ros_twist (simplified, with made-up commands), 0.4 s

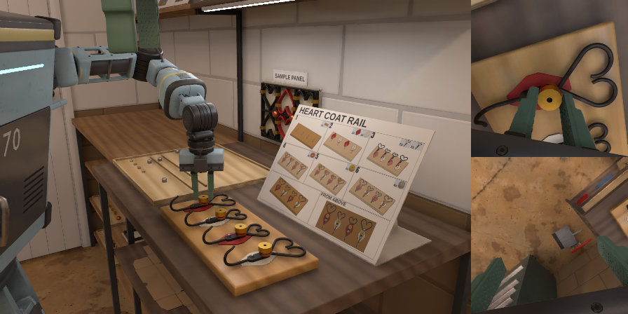R 380 -336 458, 0 0 -100, 0 100 0, 110. L 397 285 56, 0 0 -100, 100 -5 0, 27. Base. Camera 454 -714 457, 3 96 -29, 100 -4 -2

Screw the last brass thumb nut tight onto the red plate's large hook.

right_twist: {linear: {x: 0.000, y: 0.000, z: 0.000}, angular: {x: 0.00, y: 0.00, z: 0.00}}
right_gripper: {position: 0.110}
left_twist: {linear: {x: -0.001, y: 0.000, z: 0.000}, angular: {x: 0.02, y: 0.00, z: -2.09}}
left_gripper: {position: 0.019}
cmd_vel: {linear: {x: 0.000, y: 0.000}, angular: {z: 0.000}}
